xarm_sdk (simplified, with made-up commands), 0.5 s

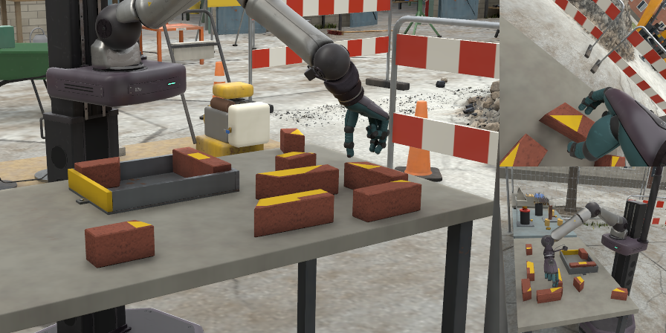R 706 131 903, -1 0 -100, 29 96 0, 58, tips 15 10 125, 24 83 126, 6 83 126, -10 40 66, -22 39 60. Base. Camera 1632 -1463 1340, -60 76 -25, 79 62 0
arm.set_servo_cartesian([706.0, 130.8, 903.3, -179.7, -0.4, 162.9])
arm.set_gripper_position(516)
arm.move_thumb(15.1, 10.0, 124.7)
arm.move_index(23.6, 83.2, 125.6)
arm.move_middle(6.3, 83.5, 125.7)
arm.move_ring(-10.1, 40.2, 66.1)
arm.move_little(-21.7, 38.7, 59.5)
base.move(0.0, 0.0, 0.0)

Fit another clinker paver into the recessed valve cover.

arm.set_servo_cartesian([735.9, 144.7, 886.4, -179.9, 0.0, 163.0])
arm.set_gripper_position(519)
arm.move_thumb(15.2, 9.8, 124.7)
arm.move_index(23.6, 83.4, 125.6)
arm.move_middle(6.3, 83.7, 125.7)
arm.move_ring(-10.2, 40.2, 65.5)
arm.move_little(-21.4, 38.7, 59.6)
base.move(-0.1, 0.0, 0.0)
